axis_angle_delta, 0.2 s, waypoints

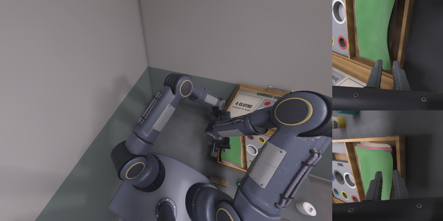R 360 -183 93, 6 -50 -87, -11 86 -50, 19. L 534 -161 94, 6 -49 -87, -11 86 -49, 18. Base. Head 26 54. Camera 39 31 774, 52 25 -81, 44 -90 0

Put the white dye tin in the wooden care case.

right position: -0.2 1.3 2.1; rotation: 0.99 0.12 0.00 3.8; gripper: 2.4
left position: -0.2 1.2 2.1; rotation: 0.99 0.13 0.00 3.8; gripper: 2.3
base: 0.0 0.0 0.0
